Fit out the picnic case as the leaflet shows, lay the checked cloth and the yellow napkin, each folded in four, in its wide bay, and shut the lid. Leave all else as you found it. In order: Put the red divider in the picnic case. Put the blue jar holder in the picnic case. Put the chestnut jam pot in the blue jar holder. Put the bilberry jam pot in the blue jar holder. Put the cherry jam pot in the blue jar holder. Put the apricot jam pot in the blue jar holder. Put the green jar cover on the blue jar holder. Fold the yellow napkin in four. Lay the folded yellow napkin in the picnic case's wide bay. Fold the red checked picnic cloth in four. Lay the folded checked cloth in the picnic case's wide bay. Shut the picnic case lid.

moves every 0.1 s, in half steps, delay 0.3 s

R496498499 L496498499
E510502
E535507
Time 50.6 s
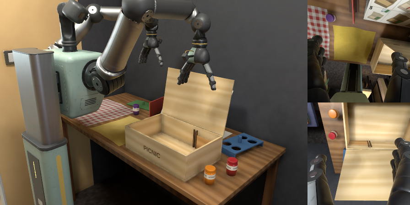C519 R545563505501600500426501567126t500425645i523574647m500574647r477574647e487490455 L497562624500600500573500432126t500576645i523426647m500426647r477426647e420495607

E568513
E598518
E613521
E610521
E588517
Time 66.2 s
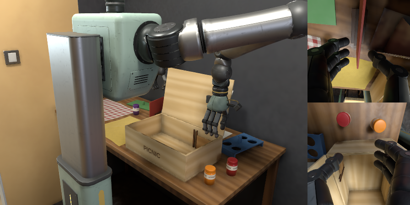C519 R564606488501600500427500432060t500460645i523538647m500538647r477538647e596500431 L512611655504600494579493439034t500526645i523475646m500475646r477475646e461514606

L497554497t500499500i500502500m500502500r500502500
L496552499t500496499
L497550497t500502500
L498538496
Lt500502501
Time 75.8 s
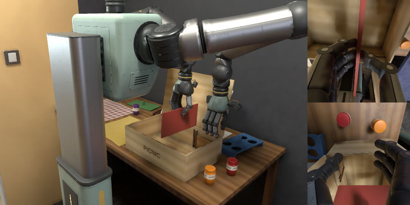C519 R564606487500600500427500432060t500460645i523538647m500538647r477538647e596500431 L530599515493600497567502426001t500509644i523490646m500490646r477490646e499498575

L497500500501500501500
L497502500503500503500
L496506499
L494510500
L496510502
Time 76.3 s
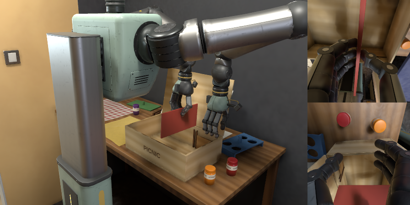C519 R564606487500600500427500432060t500460645i523538647m500538647r477538647e596500431 L530599515492600497567503426001t500509645i523490647m500490647r477490647e499498574

L497508503
L502504504
L500504503
L496506499503500497500
L493506496504500496500
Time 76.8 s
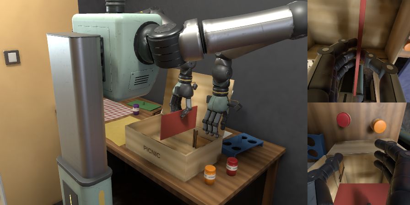C519 R564606487501600500427500432060t500460645i523538647m500538647r477538647e596500431 L530602516491600498567504426001t500509645i523490647m500490647r477490647e500500574

L493506496504500496500
L494508497
L494510497501500499500
L496510499
L497510500
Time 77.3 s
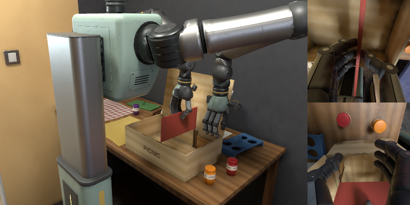C519 R564606487500600500427500432060t500460645i523538647m500538647r477538647e596500431 L530603515494600500567504426001t500509645i523490647m500490647r477490647e501500572

L497510500
L496508499
L496504499
hold
hold
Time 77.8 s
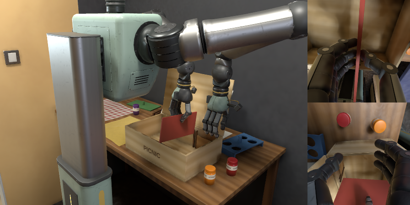C519 R564606487500600500427500432060t500460645i523538647m500538647r477538647e596500431 L530607515494600501567505426001t500509645i523490647m500490647r477491646e502502572

L497520500
L499544501
L497552500
L497550500500502497500
L496550499
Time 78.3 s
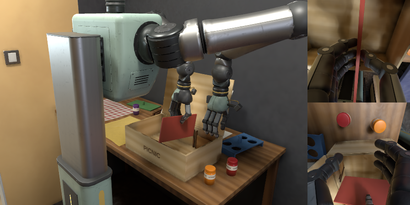C519 R564606487501600500427500432060t500460645i523538647m500538647r477538647e596500431 L530610515494600501567504426001t500509645i523490647m500490647r477491646e503506572

L496550499
L496548502501500499500
L496542502
L497534500
L496526502
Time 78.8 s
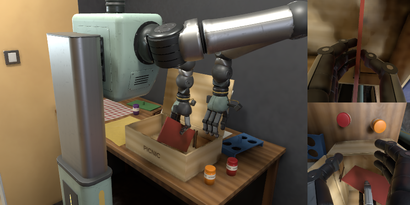C519 R564606487501600500427500432060t500460645i523538647m500538647r477538647e596500431 L530624515495600501567504426001t500509645i523490647m500491646r477491646e504515570

L496516502
hold
hold
L497498500
hold
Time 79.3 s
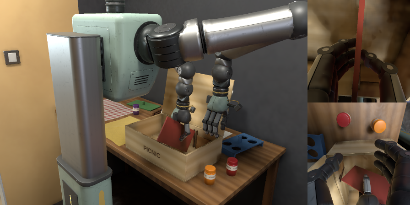C519 R564606487500600500427500432060t500460645i523538647m500538647r477538647e596500431 L530630515495600501567504426001t500509645i523490647m500491646r477491646e505518569

hold
L497500500
L497498500
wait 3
Lt500490496r500505498
Lt500495498i500503499m500503499r500503499
Lt500500499i500499500m500499500r500500501
Lt500501500r500499500
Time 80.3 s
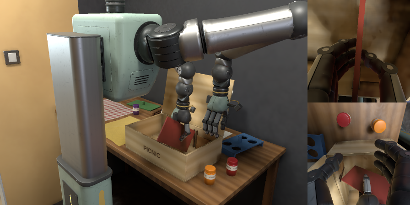C519 R564606487500600500427500432060t500460645i523538647m500538647r477538647e596500431 L530629515495600501567504426004t500511645i523489647m500489647r477489647e505518569

Li500499500m500499500
Lt500501500i500499500m500499500r500499499
Lt500502500i500498500m500498500r500498500
Lt500506500i500495500m500495500r500495500
Lt500510500i500492500m500492500r500492500
Lt500511500i500490500m500490500r500490500
Li500493500m500493500
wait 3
